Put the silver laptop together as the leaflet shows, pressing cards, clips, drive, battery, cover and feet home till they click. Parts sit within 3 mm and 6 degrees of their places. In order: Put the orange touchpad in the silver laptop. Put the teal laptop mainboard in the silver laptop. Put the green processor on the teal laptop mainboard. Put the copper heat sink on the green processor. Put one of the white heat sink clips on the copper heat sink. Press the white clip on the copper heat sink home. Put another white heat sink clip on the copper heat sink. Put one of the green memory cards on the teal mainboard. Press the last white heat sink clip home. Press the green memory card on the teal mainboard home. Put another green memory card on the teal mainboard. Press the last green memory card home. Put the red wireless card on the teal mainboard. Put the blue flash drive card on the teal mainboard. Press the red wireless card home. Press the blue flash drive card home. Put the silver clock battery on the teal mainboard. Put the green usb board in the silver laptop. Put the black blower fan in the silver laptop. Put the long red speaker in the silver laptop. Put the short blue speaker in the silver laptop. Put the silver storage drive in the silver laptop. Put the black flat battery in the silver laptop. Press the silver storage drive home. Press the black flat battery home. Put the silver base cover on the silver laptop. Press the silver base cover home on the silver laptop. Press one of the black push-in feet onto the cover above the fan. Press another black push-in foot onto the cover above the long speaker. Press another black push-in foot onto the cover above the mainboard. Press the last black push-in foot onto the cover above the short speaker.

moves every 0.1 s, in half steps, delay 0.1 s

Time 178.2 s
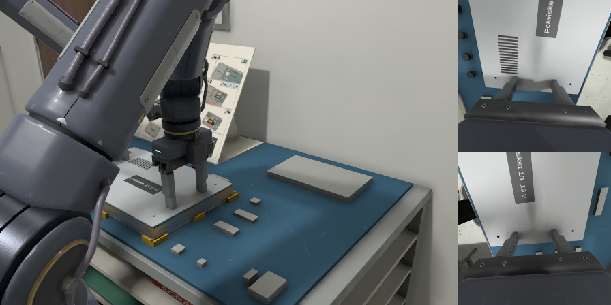C523 R481601426501600499567500574069e495493366 L434600468500600500434500425070e385486441

R501508498 L498508499
R501514498 L498514499
R501518498 L498518499
R501520498 L498522499
R501522498
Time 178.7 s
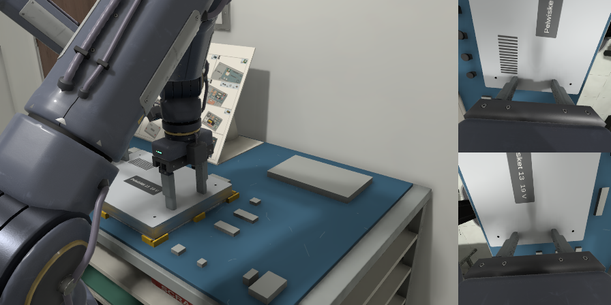C523 R481601426500600499567500574069e495493367 L434601468500600500434500425070e386486441

R501520498 L498520499
R501510498 L498512499
R499502497 L498502499
R499500497 L498500499
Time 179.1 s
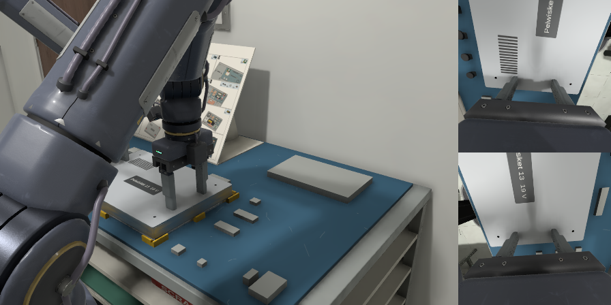C523 R481601426500600499567500574069e495493367 L434601468500600500434500425070e386486441

hold
hold
R501486498 L498482499500498500500
R499472502 L501464503500494500500
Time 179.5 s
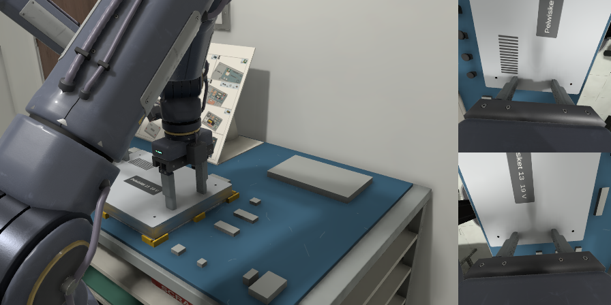C523 R481601426500600499567500574069e495493366 L434601468500600500434500425070e385486441

R500466519 L515454519500472500500
R502474540 L530462537500448500460
R506486569 L549478559500422500500
R506498581 L559492573500406500500
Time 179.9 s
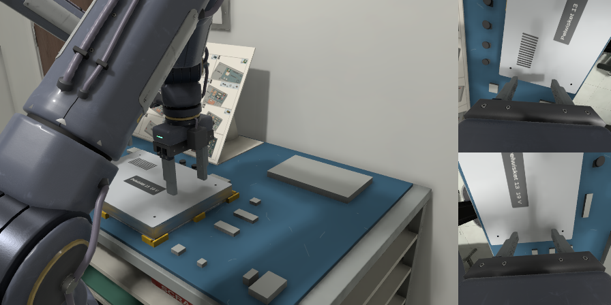C523 R481595431501600499567500574069e494493366 L438592473500600500455500411070e385485439

R503504570502500501500 L563500578500398500500
R501506544 L562502576502400501500
R500502519 L558508568502406501500
L550518560500420500500
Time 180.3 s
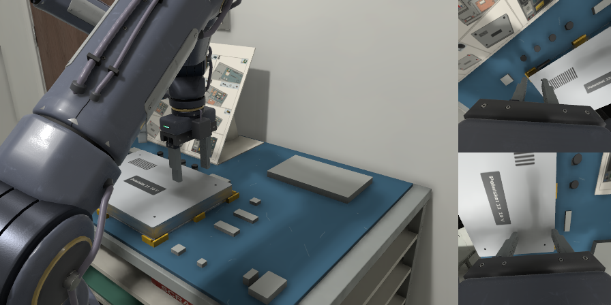C523 R482596444500600500567500574069e493499375 L451593490500600500524500403030e399492444

L534526540500446500500
R501500498 L515530519500472500500
L503520503
hold
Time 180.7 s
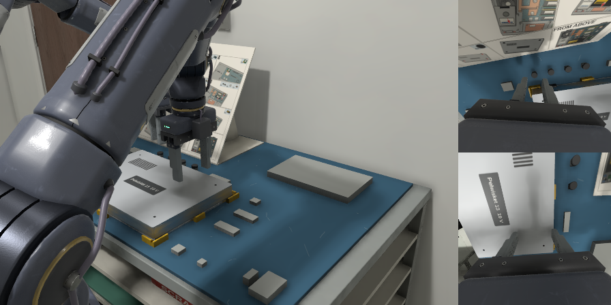C523 R482596445500600500567500574069e493500376 L457598497500600499555499417030e409500448

hold
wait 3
L501498498
R501500496 L503498499
hold
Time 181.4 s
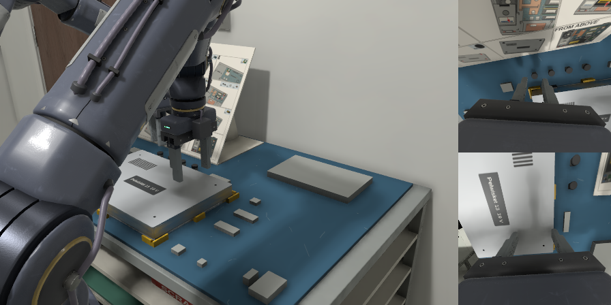C523 R482596445500600500567500574069e493500376 L457599497500600499555500416030e409501448

L501498496
R501498498
hold
hold
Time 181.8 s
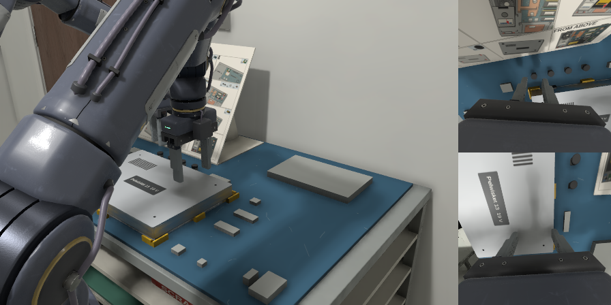C523 R483596444500600500567500574069e493500376 L457598497500600499555499416030e410501448

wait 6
L501508498
L500516500502500501500
L498522499
L498522499
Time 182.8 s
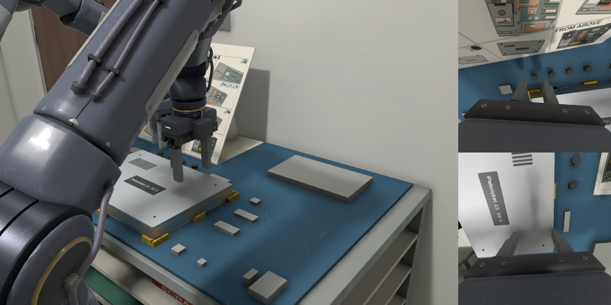C523 R483596444500600500567500574069e493500376 L458601497500600500555500416030e410502449

L499522497
L501520498
L501514498
L499506497
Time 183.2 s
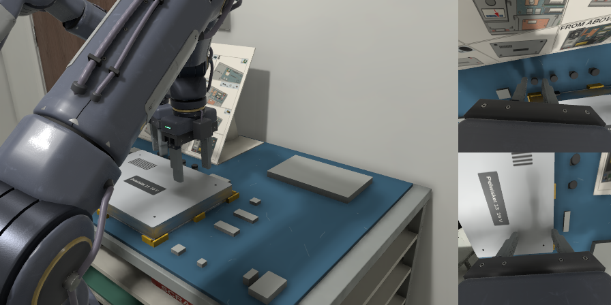C523 R483596444500600500567500574069e493500376 L457606497499600500555500416030e411504450

L499502497
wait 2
L501498498
L501498498501500498470
hold
